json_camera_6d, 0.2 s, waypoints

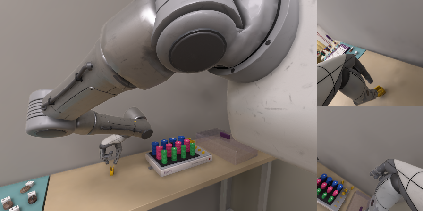R 245 -232 745, 3 98 21, -43 -18 88, 104, tips 9 -10 133, 25 112 135, 7 113 135, -11 113 131. L -212 249 784, -2 98 21, 100 1 5, 8, tips 16 -33 135, 17 -68 135, 7 -47 80, -11 -43 71. Base. Camera 466, -2 -98 -21
{"right": {"position": [0.245, -0.232, 0.745], "rotation": [-0.901, 0.113, -0.418, -0.433, -0.176, 0.884], "gripper": 0.104, "thumb": [0.009, -0.010, 0.133], "index": [0.025, 0.112, 0.135], "middle": [0.007, 0.113, 0.135], "ring": [-0.011, 0.113, 0.131]}, "left": {"position": [-0.212, 0.249, 0.784], "rotation": [-0.046, -0.210, 0.977, 0.999, 0.008, 0.049], "gripper": 0.008, "thumb": [0.016, -0.033, 0.135], "index": [0.017, -0.068, 0.135], "middle": [0.007, -0.047, 0.080], "ring": [-0.011, -0.043, 0.071]}, "base": [0.000, 0.000, 0.000]}

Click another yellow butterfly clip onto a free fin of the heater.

{"right": {"position": [0.245, -0.232, 0.745], "rotation": [-0.901, 0.112, -0.419, -0.433, -0.175, 0.884], "gripper": 0.104, "thumb": [0.009, -0.010, 0.133], "index": [0.025, 0.112, 0.135], "middle": [0.007, 0.113, 0.135], "ring": [-0.011, 0.113, 0.131]}, "left": {"position": [-0.211, 0.262, 0.786], "rotation": [-0.046, -0.210, 0.977, 0.999, 0.008, 0.049], "gripper": 0.012, "thumb": [0.015, -0.031, 0.135], "index": [0.016, -0.071, 0.135], "middle": [0.006, -0.047, 0.080], "ring": [-0.011, -0.043, 0.072]}, "base": [0.000, 0.000, 0.000]}
